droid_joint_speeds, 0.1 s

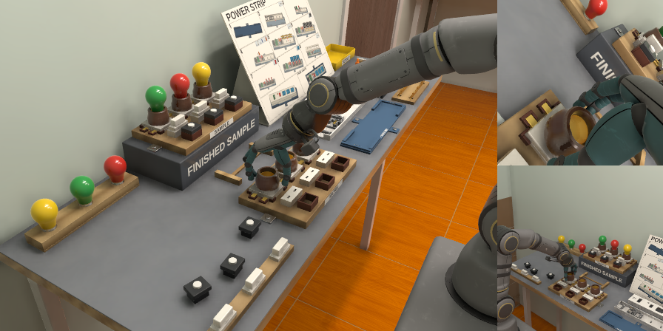R joints 4 5 0 120 22 21 -32, 490 6 51, -1 0 -100, 99 16 -1, 55, tips 13 5 104, 20 73 105, 6 73 105. Torso joints 411. Base. Camera 119 680 578, 44 -71 -54, -85 -53 0

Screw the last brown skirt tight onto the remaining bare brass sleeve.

[0.50, 0.45, 0.16, -0.56, 0.65, 1.22, -2.24, 0.31, 0.000, 0.000, 0.000, 0.000, 0.000, 0.000, 0.000, 0.000, 0.000, 0.000, 0.000, 0.000, 0.00]
